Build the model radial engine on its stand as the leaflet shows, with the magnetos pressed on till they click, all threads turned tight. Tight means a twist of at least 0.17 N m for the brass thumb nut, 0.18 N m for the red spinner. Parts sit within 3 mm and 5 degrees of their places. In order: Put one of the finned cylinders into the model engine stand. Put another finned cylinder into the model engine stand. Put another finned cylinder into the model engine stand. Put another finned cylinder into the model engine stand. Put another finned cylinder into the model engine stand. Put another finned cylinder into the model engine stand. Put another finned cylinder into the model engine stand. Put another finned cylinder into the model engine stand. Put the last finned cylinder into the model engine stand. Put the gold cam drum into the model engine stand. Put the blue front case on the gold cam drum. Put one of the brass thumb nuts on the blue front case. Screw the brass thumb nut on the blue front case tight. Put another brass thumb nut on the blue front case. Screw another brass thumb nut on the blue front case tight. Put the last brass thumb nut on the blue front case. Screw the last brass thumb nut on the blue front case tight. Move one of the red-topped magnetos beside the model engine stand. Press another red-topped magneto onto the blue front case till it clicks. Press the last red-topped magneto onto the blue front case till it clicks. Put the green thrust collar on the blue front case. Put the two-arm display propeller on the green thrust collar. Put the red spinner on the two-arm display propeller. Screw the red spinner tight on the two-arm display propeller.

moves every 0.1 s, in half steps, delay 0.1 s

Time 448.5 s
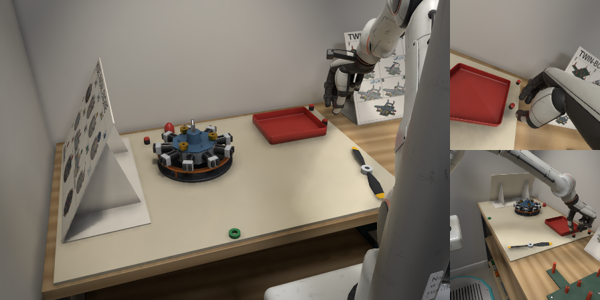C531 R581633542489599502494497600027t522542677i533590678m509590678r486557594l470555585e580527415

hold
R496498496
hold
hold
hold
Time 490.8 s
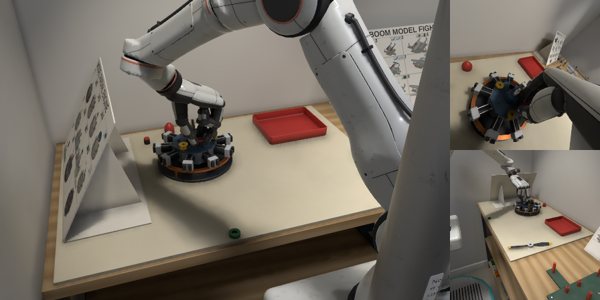C531 R481627481504600502573496568006t521554677i533580677m509584677r486561579l469559572e528521391

R498496502
R500494502
R500494502t499513495
hold
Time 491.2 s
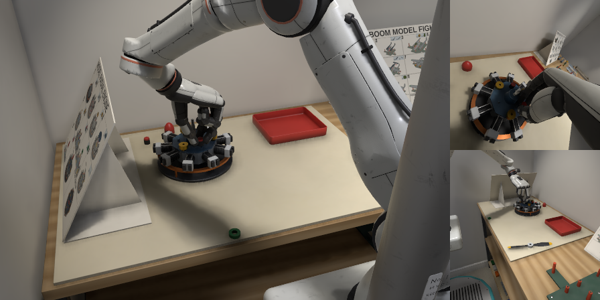C531 R481627481504600501573496568006t521554677i533580677m509584678r486561579l469559572e528521391

hold
R502494502
R506496502
hold
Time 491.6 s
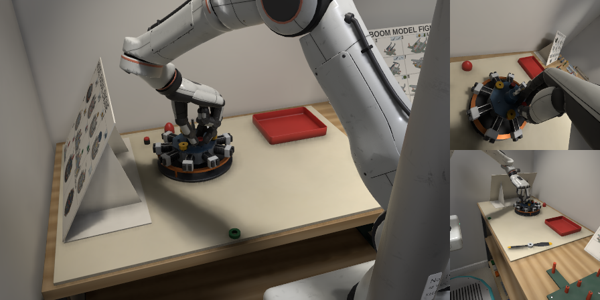C531 R481627481504600501573497568006t521554676i533580678m509584678r486561579l469559572e528521391

R504500502
R502502500
R502506500
R502508500
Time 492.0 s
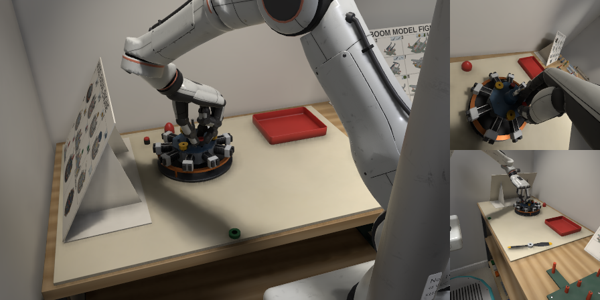C531 R481627481504600501573497568006t521554676i533579677m509584678r486561579l469559572e528520391

R502508500
hold
hold
R502502500
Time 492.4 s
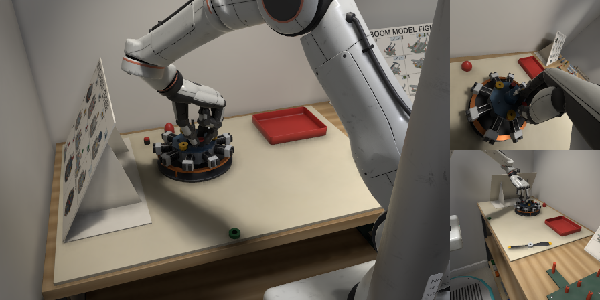C531 R481627481504600502573496568006t521554676i533579677m509584677r486561579l469559572e528520391

R502498500
R502496500
R502492500
hold
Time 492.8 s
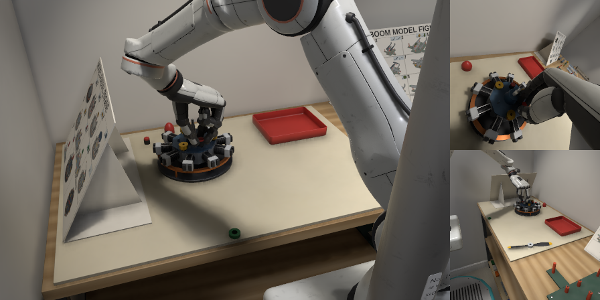C531 R481627481504600501573496568006t521554676i533580677m509584677r486561579l469559572e528520391

hold
hold
R500496504
R500496506
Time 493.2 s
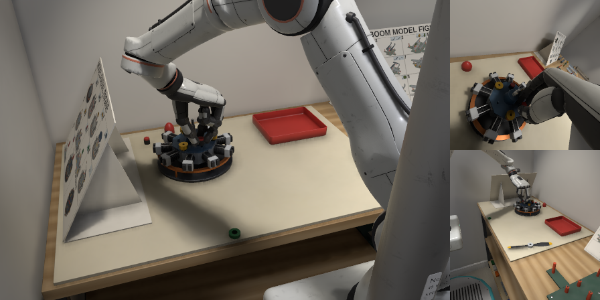C531 R481627481504600501573497568006t521554676i534580677m509584677r486561579l469559572e528520391

R500498506
R500500504
R500502504
R500506504
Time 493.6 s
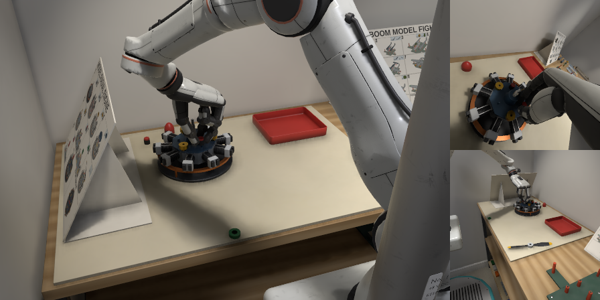C531 R481627482504600501573497568006t521554676i533579677m509584677r486561579l469559572e528521391

R500508504
R498508502
R498508502
hold
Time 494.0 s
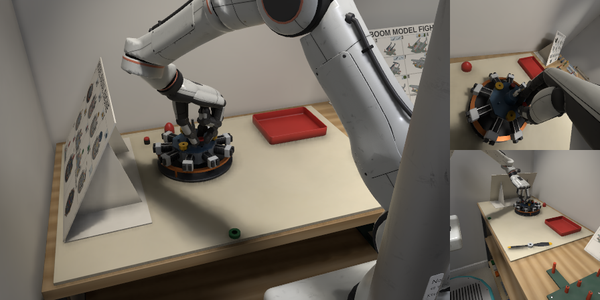C531 R481627482504600502573496568006t520554676i533579677m509584677r486561579l469559572e528521391

hold
R500504504
R500500504
R498496504
R498494502
R500494504
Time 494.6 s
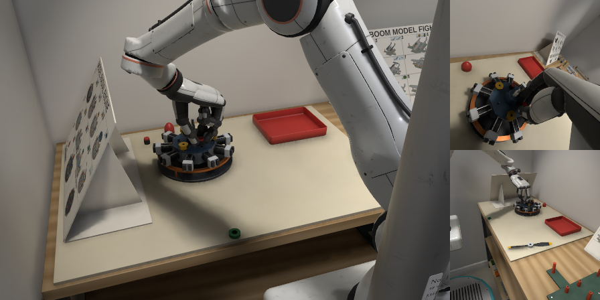C531 R481627482504600501573496568006t520554676i533579677m509584677r486561579l469559572e528521391

R500494504
hold
hold
R498496500
R496496496
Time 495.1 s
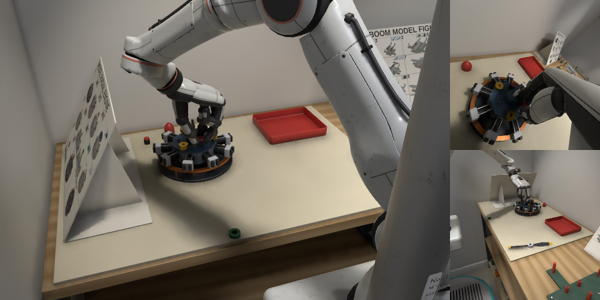C531 R481627482504600501573497568006t520554676i533579677m509584677r486561579l469559572e528521391

hold
R498500500
R498504500
R498506500
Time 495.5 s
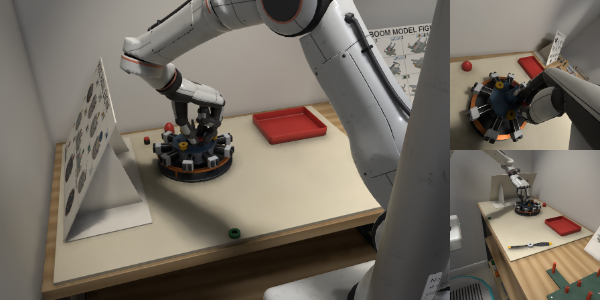C531 R481627481504600501573496568006t521554676i533580678m509584678r486561579l469559572e528521391

R498508500
R498508500
hold
hold
R498504500
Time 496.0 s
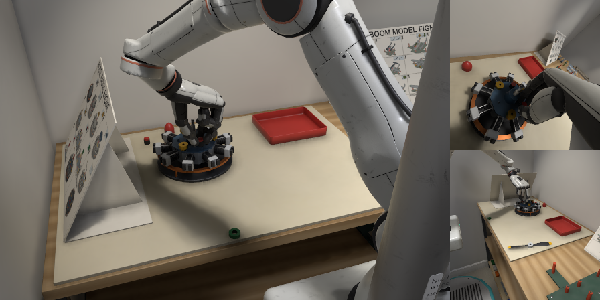C531 R481627481504600502573496568006t521554676i533580677m509584678r486561579l469559572e528521391

R498500500
R498496500
R500492500
hold
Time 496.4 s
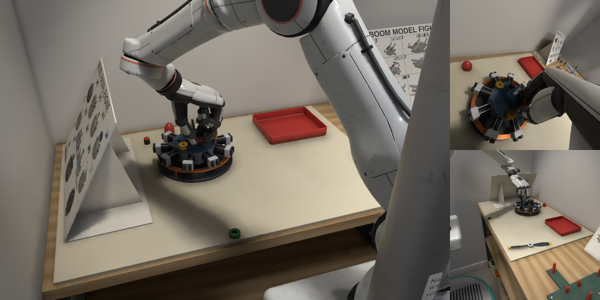C531 R481627481504600501573496568007t521554676i533581678m509584678r486561579l469559572e528521391

hold
hold
R504496502
R508496504
R508498504
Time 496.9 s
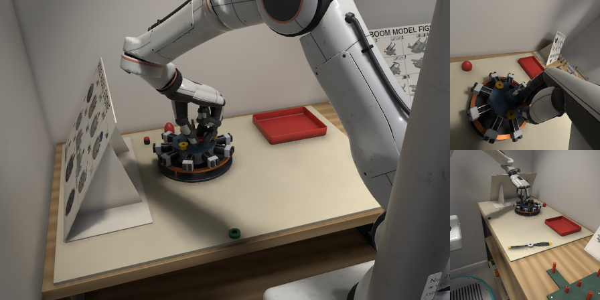C531 R481627481504600501573497568006t521554676i533580677m509584678r486561579l469559572e528520391

R506500502
R504504500
R502506500
R502506500500502500500
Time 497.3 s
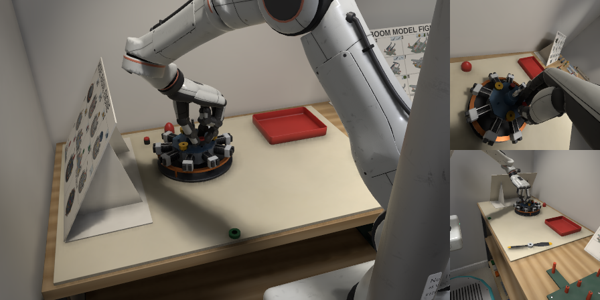C531 R482627482504600501573496568006t521554676i534580677m509584678r486561579l469559572e528520391

R502506498
hold
hold
hold
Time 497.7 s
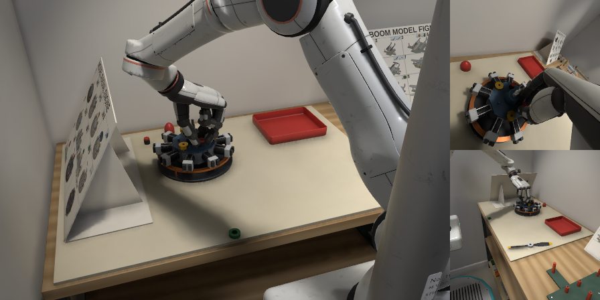C531 R482628482504600501574496568006t521554676i534580677m509584678r486561579l469559572e528521391

R500504500
R498506500
R498508498
R500508498
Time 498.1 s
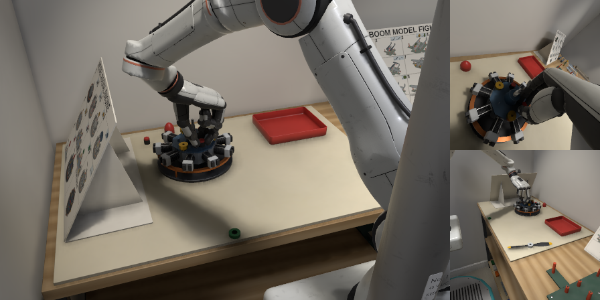C531 R482629482504600502574496567006t521554676i533580677m509584678r486561579l469559572e527521392

R500510500
R500510500
R500512500
R500514500
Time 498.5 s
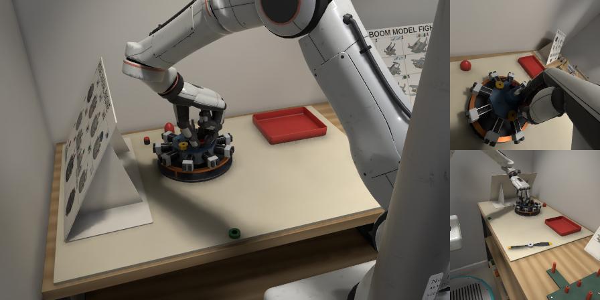C531 R482629482504600502574496567006t521554676i533580677m509584677r486561579l469559572e527521392

hold
hold
R500506498
R500502498
R500498500
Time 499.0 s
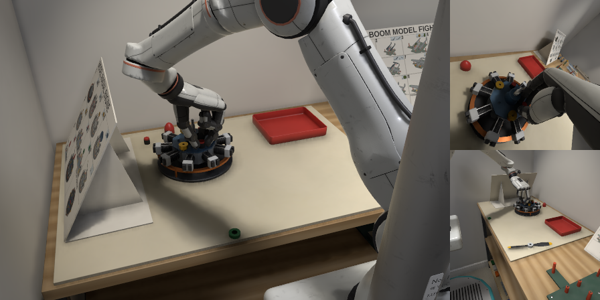C531 R482629482504600502574496567006t521554676i533580677m509584677r486561579l469559572e527521392

R500496500
R500494500
hold
R500494500
hold
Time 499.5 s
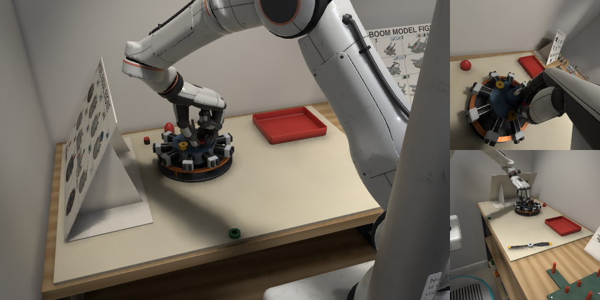C531 R482629482504600501574496567007t521554676i533581678m509584678r486561579l469559572e527521392

hold
Rt499506498i500499500m500495498
Rt500501500i500499500m500499500
Rt500499500i500501500m500501500
Rt500499500i500502500m500502500
Rt500498500i500503500
Rt500497500i500504500m500502500
Rt500493500i500508500m500506499r500498505l501498505
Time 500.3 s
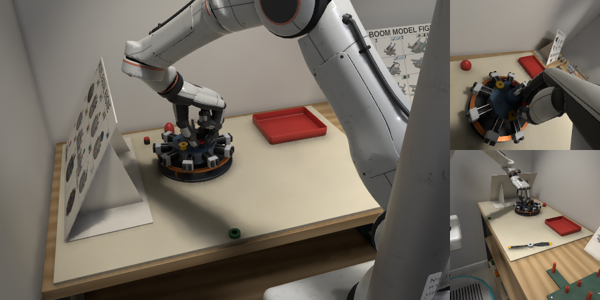C531 R482629482504600501574497568011t521552676i533582678m509587678r486561579l469559572e527521392

Rt500493500i501509500m500506499l500498504
Ri501508501m500504500r500498510l501497508
Ri501505501m500499501r500499507l500499505
R502486498m500497501r500500505l501500505
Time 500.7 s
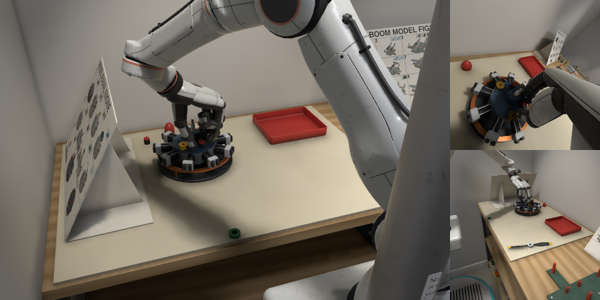C531 R481629482504600501574496568025t521545676i533590677m509592677r486558585l469557577e527521392

R502464498m500497500r500500503l501500502
R502438500500496500500i500499500r500500503l501500502
R498418502500494500500i500497500l500500502
R487418513500484500500r500499502l500500502
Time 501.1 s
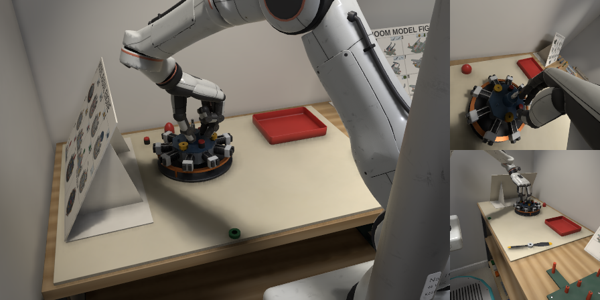C531 R481622482504600501573496569025t521544676i534593678m509590678r486558592l470556582e529519390

R471430527500466500500i500498500
R460460538500454500500i500499500l501499501
R456496542500450502500
R454522544502448502500
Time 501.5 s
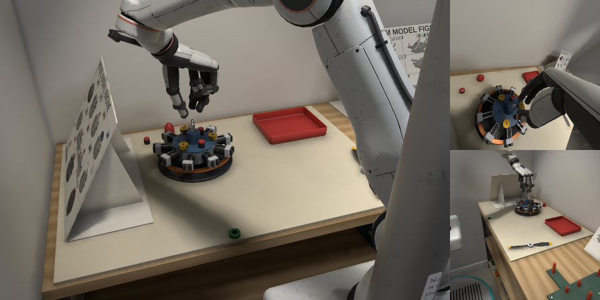C531 R475607488504600502555497583024t521544676i534590678m509589678r486557594l470556584e532517388

R456530544502448502500
R456534544502448502500
R454534544502446504500
R454534542502446504500
